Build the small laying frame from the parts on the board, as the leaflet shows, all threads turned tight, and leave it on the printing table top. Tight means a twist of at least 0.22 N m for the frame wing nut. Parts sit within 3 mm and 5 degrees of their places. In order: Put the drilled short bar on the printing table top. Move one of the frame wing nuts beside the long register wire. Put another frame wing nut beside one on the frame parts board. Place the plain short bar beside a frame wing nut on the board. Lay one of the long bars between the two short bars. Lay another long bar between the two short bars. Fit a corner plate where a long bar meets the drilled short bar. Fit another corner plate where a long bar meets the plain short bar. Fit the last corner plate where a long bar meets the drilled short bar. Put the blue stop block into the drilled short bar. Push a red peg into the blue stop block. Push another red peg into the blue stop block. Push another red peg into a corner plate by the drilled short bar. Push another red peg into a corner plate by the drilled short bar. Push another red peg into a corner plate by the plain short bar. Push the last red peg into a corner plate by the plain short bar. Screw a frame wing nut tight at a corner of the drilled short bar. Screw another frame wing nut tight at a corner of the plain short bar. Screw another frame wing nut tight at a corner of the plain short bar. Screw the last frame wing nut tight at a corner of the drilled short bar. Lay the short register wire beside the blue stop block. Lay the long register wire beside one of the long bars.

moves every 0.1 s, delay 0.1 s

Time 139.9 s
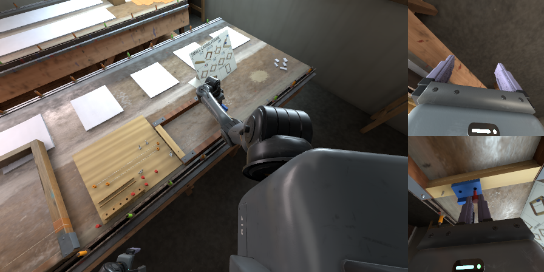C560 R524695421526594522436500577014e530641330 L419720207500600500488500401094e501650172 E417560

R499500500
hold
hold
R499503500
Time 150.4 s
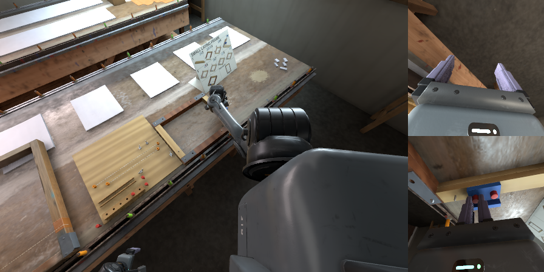C560 R530703414527594521436501577014e544646319 L419720207500600500488500401094e501650172 E417560

R500501500
hold
hold
hold
R500491500500500500504
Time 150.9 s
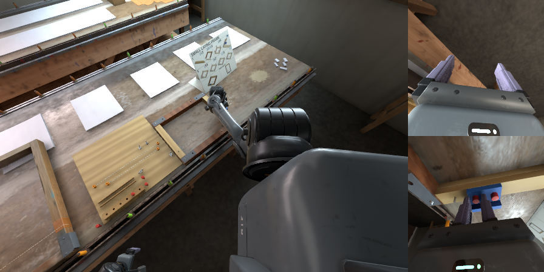C560 R530703414527594521436501577024e544646319 L419720207500600500488500401094e501650172 E417560

R497483497500498500500
R489487490498493500500
R479496480496488501500
R468500469494482501500
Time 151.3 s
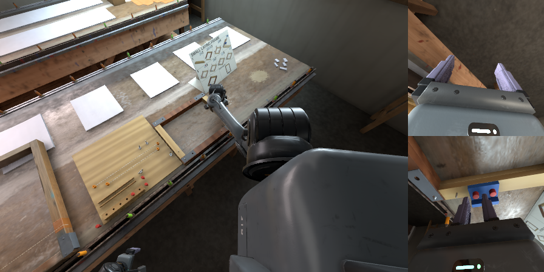C560 R527698410525594522430502572028e547646317 L419720207500600500488500401094e501650172 E417560

R460501460492477501500
R456501457492474501500
R454501455493473502500
R453501454493472502500
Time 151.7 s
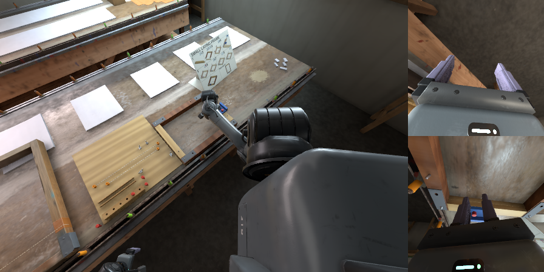C560 R509698393516597519410507542028e548649307 L419720207500600500488500401094e501650172 E417560

R453501455494472503500
R453500456495472503500
R453500455495472503500
R453500455496473503500
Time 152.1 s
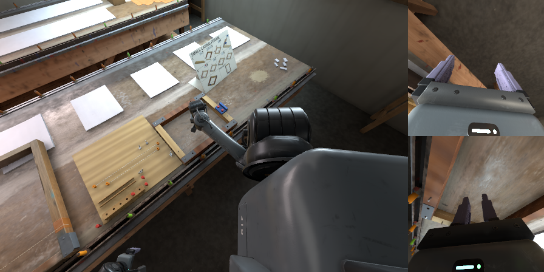C560 R488698373505599515400505500028e545651298 L419720207500600500488500401094e501650172 E417560

R453500455497473504500
R453500455498472504500
R454501455499472504500
R454500455499472505500
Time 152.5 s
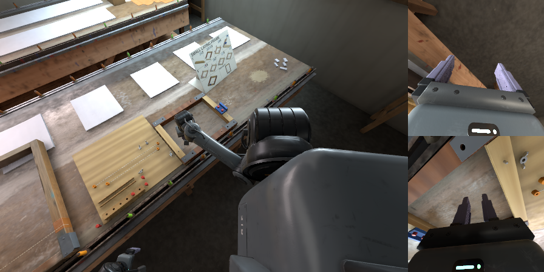C560 R467698353494599511409500458028e541652291 L419720207500600500488500401094e501650172 E417560

R453500455500472505500
R453500455501472505500
R454500456502472506500
R453499455502473506500
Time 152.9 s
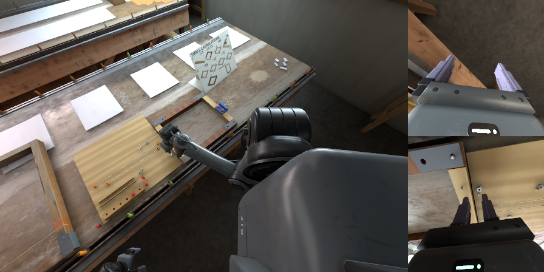C560 R447698333483598507436495424028e535653286 L419720207500600500488500401094e501650172 E417560

R454500455503473506500
R454499456504473506500
R455499456504474506500
R460499462504477506500
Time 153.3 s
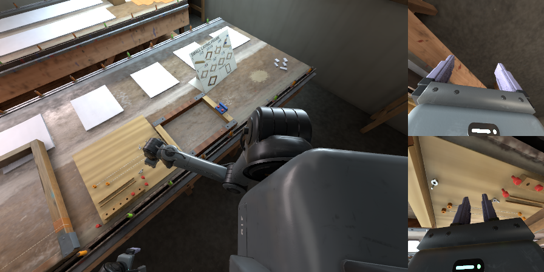C560 R426698313473596503473496404028e526652285 L419720207500600500488500401094e501650172 E417560

R469500470504481505500
R481502481503488503500
R490504490501494502500
R496503496
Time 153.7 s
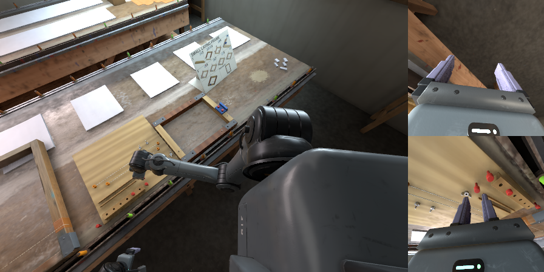C561 R416701303466594501498500400028e524654288 L421722209500600500488500401094e503652174 E417560

hold
R500500500500500500500
hold
R500502501
R500510501
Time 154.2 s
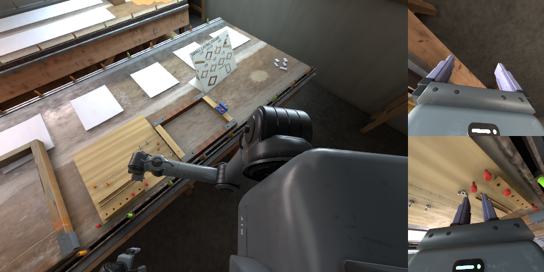C560 R413699300466594500498500400028e522652285 L419720207500600500488500401094e501650172 E417560

R500519501
R501520501
R501516501500500500479
R500510501
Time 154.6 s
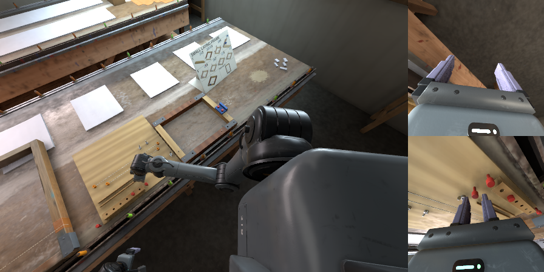C560 R414707301466594500498500400028e522652286 L419720207500600500488500401094e501650172 E417560

hold
hold
hold
hold
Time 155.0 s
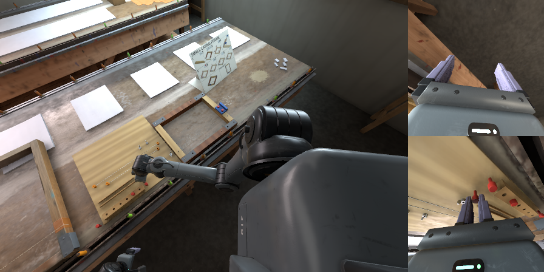C560 R413708301466594500498500400014e521652286 L419720207500600500488500401094e501650172 E417560

hold
hold
R503489504500501500500
R506479512500503500500
R514479529500507499500
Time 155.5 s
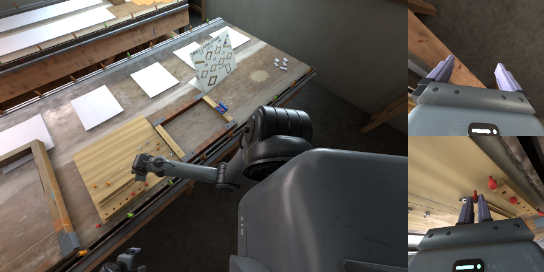C560 R415703303466594501496500400014e523652286 L419720207500600500488500401094e501650172 E417560

R521484544499510498500
R526491553499512498500
R527497556500514498500
R528500557500514498500
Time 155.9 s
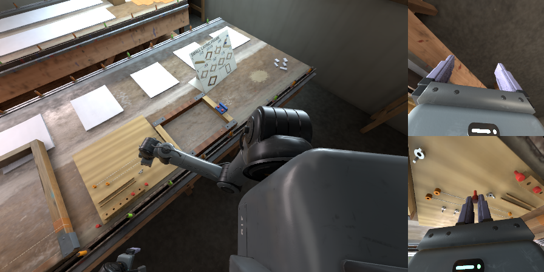C560 R427699329469595507476499403014e525652285 L419720207500600500488500401094e501650172 E417560

R528499558500513498500
R527499557500513498500
R527499557500514498500
R528499557500514499500
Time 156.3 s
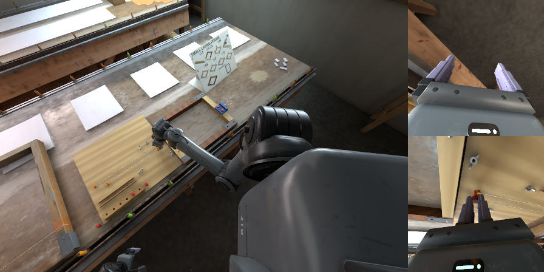C560 R439699354473596512456499410014e523652289 L419720207500600500488500401094e501650172 E417560

R528499557501514499500
R528499557501514499500
R527499557501513499500
R527499557501513500500
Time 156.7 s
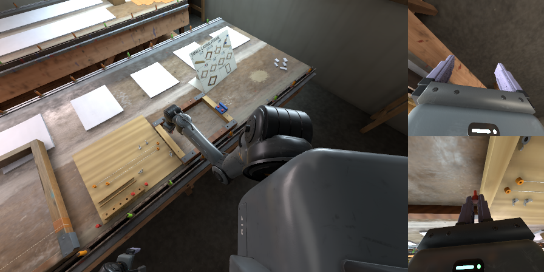C560 R450698376477596517441500419014e520651297 L419720207500600500488500401094e501650172 E417560

R528498558501514500500
R528499557501514500500
R528499557502513500500
R528498557502513500500
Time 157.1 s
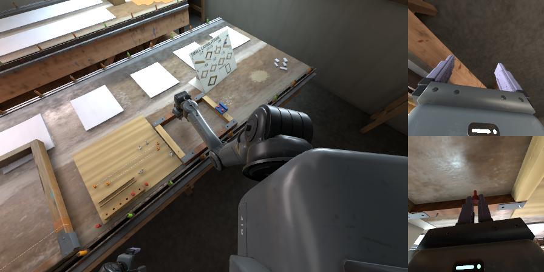C560 R463698402481596522425501433014e518647310 L419720207500600500488500401094e501650172 E417560

R528498557502514501500
R528498557502514501500
R528499556502513501500
R526499554502513501500
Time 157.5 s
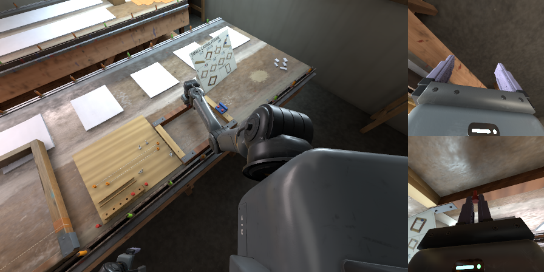C560 R475698427485595528413501450014e516640327 L419720207500600500488500401094e501650172 E417560

R524499550502512501500
R519498539501509501500
R513499525501506501500
R506500512
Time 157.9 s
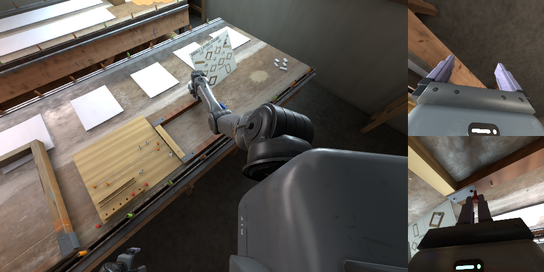C560 R484697445487594532407500463014e516630341 L419720207500600500488500401094e501650172 E417560

hold
hold
hold
R500503500
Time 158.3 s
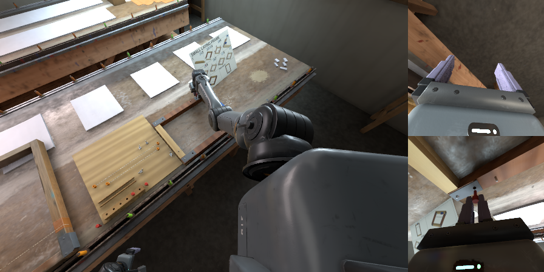C560 R484697445487594532407500464014e516630342 L419720207500600500488500401094e501650172 E417560

R500508500
R500513500
R500516500
R500515499
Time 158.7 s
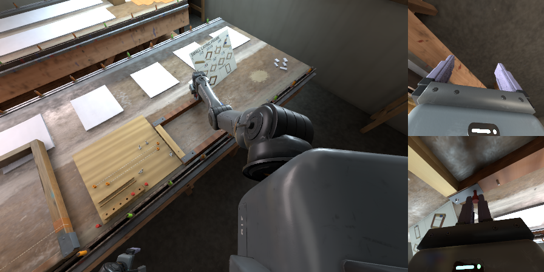C560 R484702445487594532407500464014e516628344 L419720207500600500488500401094e501650172 E417560

R500511499500500500510
R500506500
hold
hold
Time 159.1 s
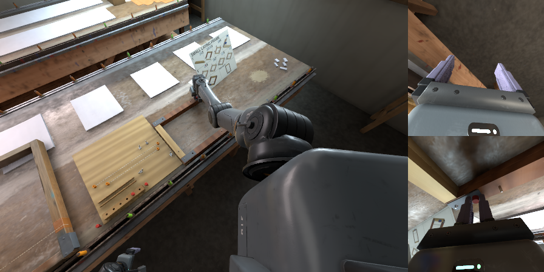C560 R484705445487594532407500464024e516627345 L419720207500600500488500401094e501650172 E417560

hold
hold
R500491499500500500504
R498483496500499500500
R494488485499497499500
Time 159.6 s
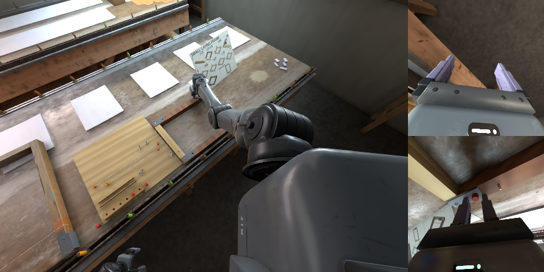C560 R483701444487594532407500462028e516629342 L419720207500600500488500401094e501650172 E417560

R488496472499494499500
R482500457499490499500
R478501446498487499500
R476501442498487498500
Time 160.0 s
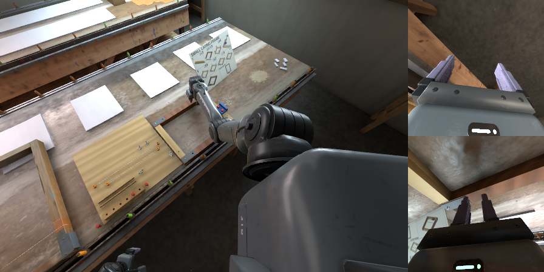C560 R475700424484595528414501448028e517640327 L419720207500600500488500401094e501650172 E417560

R475500442498486498500
R475500442498486499500
R475501441498486499500
R475501441499486499500
